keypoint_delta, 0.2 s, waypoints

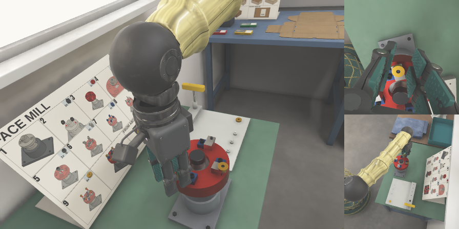R -47 338 255, 0 100 0, -53 0 85, 27. Base. Camera 522, -8 61 79, 99 14 0

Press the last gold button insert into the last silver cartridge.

R500493500500500500500500500 B500500500
